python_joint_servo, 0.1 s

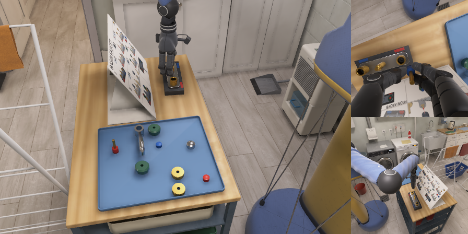R joints 104 76 -117 121 -76 -4 77, 556 -510 126, 0 1 -100, 55 83 0, 9, tips 0 -17 176, 15 15 178, -15 14 178. Torso joints 824. Camera 881 475 837, -25 -68 -69, -94 34 0
arm.servo_j([1.807, 1.329, -2.044, 2.106, -1.330, -0.076, 1.340])
arm.gripper.move(0.009)
arm.move_thumb(0.000, -0.017, 0.176)
arm.move_index(0.015, 0.015, 0.178)
arm.move_middle(-0.015, 0.014, 0.178)
torso.move(0.824)

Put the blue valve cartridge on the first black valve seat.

arm.servo_j([1.810, 1.418, -2.024, 2.083, -1.370, -0.083, 1.308])
arm.gripper.move(0.000)
arm.move_thumb(0.000, -0.008, 0.172)
arm.move_index(0.015, 0.006, 0.175)
arm.move_middle(-0.015, 0.007, 0.175)
